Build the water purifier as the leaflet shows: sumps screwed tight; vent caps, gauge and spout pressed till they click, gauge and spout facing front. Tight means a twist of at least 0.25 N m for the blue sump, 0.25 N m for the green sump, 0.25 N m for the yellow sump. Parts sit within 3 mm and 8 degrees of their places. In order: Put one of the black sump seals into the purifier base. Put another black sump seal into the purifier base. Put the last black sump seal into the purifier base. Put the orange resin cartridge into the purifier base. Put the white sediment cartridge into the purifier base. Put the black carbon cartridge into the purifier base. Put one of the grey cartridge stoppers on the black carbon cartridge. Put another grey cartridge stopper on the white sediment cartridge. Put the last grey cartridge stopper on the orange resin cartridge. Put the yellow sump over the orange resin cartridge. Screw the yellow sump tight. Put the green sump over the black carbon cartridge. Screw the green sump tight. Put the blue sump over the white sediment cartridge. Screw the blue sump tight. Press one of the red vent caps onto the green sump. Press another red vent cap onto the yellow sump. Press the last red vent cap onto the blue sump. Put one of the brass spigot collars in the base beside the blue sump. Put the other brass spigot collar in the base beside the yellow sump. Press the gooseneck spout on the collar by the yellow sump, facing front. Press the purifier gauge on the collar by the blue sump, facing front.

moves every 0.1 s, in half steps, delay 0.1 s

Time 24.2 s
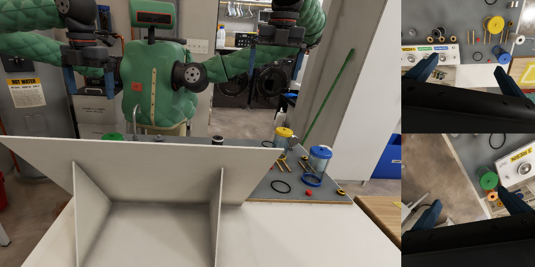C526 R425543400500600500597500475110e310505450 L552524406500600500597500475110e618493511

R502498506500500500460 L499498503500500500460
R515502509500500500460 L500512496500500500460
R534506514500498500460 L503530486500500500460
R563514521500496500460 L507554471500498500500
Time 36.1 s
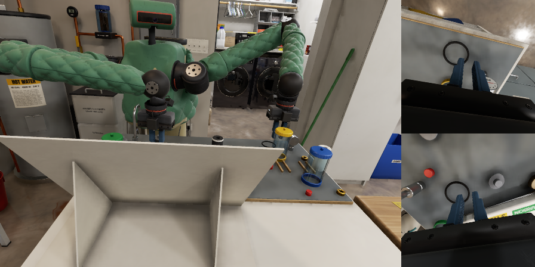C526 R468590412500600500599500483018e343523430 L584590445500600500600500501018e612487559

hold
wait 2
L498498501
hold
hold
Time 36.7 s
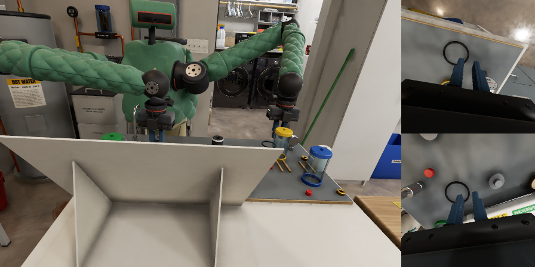C526 R468590412500600500599500483018e343523430 L584590445500600500600500501018e612487559

R498498501
R498508501
R500518500
R500526500500498500500
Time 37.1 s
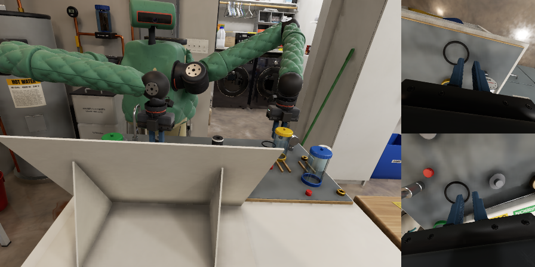C526 R467592412500600500599500483018e343523430 L584590445500600500600500501018e612487559

R499528503
R497524503
R499514503
L499496503
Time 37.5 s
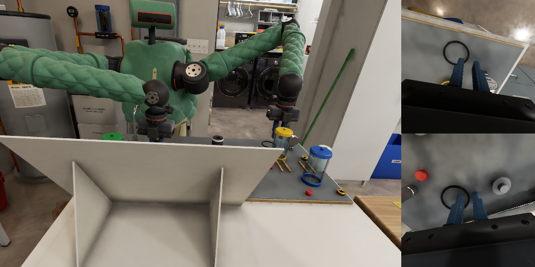C526 R468598412500600500599500484018e343527429 L584590445500600500600500501018e612487559

R499500503
R497498503500500500482
hold
R498498501
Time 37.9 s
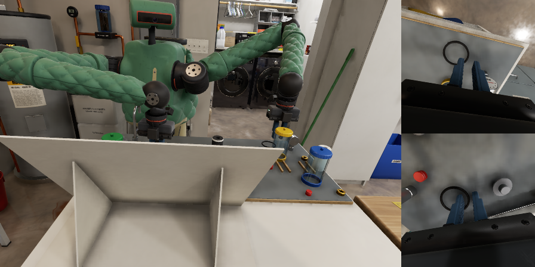C526 R468598412500600500599500484006e343527429 L584590445500600500600500501018e612487559

hold
R499496503
R499482503
R500462500
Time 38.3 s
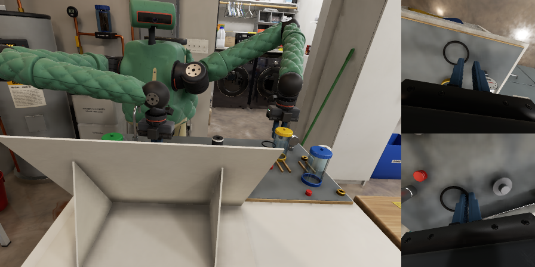C526 R468597412500600500599500484005e343527429 L584590444500600500600500501018e612487559

R504438485
R513424468 L499496503
R521434447
R529450425
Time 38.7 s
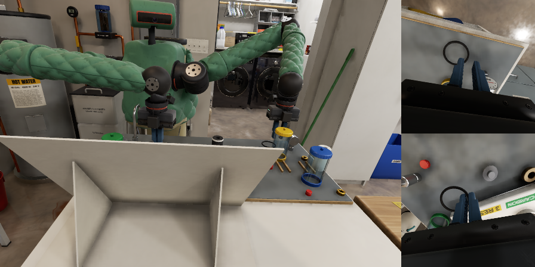C526 R470585407500600500599500484005e345522429 L584590445500600500600500501018e612487559

R533472414
R535486409e564506486
R531498419e562510487
R524504435e556510489
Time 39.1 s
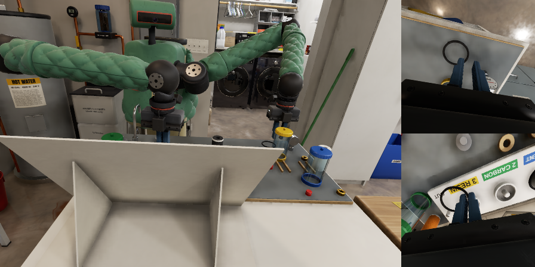C526 R478580385500600501599500484005e358521427 L584590444500600500600500501018e612487559

R515510459e542516491
R508512479
R501506493
hold
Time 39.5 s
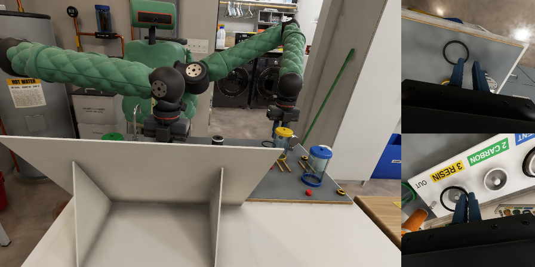C526 R480582379500600500599500484005e362523426 L584590444500600500600500501018e612487559

R499498503
R499498503
R499498503 L499498503
R499506503 L499506503
R499514503 L499516503
